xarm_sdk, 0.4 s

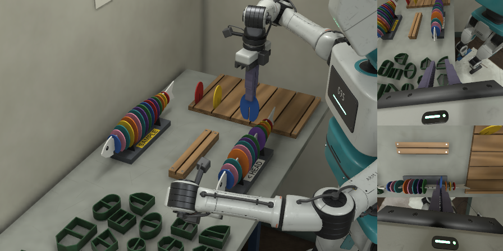R 324 -263 1074, 0 -1 -100, -68 -73 1, 3. L 522 171 1013, -29 -64 -71, -91 42 0, 30. Base. Camera 707 1312 2007, -10 -83 -54, -99 12 0
right.set_servo_cartesian([324.3, -262.6, 1074.1, 179.5, -0.4, -42.8])
right.set_gripper_position(22)
left.set_servo_cartesian([521.8, 170.6, 1012.8, 180.0, -44.9, -114.6])
left.set_gripper_position(198)
base.move(0.0, 0.0, 0.0)

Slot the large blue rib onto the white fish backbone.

right.set_servo_cartesian([324.0, -198.9, 1061.0, 180.0, 0.0, -34.5])
right.set_gripper_position(2)
left.set_servo_cartesian([521.8, 170.6, 1012.9, 180.0, -44.9, -114.6])
base.move(-0.1, 0.0, 0.0)
